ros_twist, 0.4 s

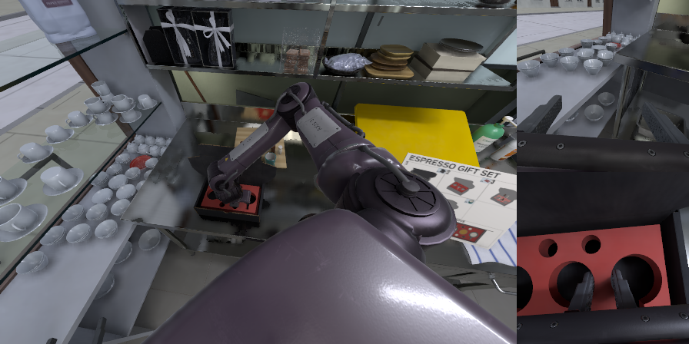R 445 -243 905, 26 -32 -91, -77 -64 0, 25. L 407 373 909, 90 -33 -29, -35 -94 -4, 110. Base. Head -42 52. Camera 110 -49 1577, 46 -41 -79, -67 -74 0

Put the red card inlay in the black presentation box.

right_twist: {linear: {x: -0.001, y: 0.002, z: -0.071}, angular: {x: 0.00, y: 0.00, z: 0.00}}
right_gripper: {position: 0.016}
left_twist: {linear: {x: 0.000, y: 0.000, z: 0.000}, angular: {x: 0.00, y: 0.00, z: 0.00}}
left_gripper: {position: 0.110}
cmd_vel: {linear: {x: 0.000, y: 0.000}, angular: {z: 0.000}}
head: {pan: 0.00, tilt: 0.00}
